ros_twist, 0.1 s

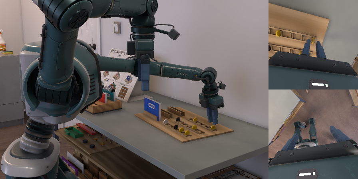R 290 -200 338, 0 0 -100, 0 -100 0, 110. L 641 274 55, 16 9 -98, 41 -91 -1, 20. Base. Camera 203 -1163 546, 6 97 -23, 100 -6 0

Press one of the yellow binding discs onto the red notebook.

right_twist: {linear: {x: 0.000, y: 0.000, z: 0.000}, angular: {x: 0.00, y: 0.00, z: 0.00}}
right_gripper: {position: 0.110}
left_twist: {linear: {x: 0.001, y: 0.009, z: -0.071}, angular: {x: 0.00, y: 0.00, z: 0.00}}
left_gripper: {position: 0.020}
cmd_vel: {linear: {x: 0.000, y: 0.000}, angular: {z: 0.00}}
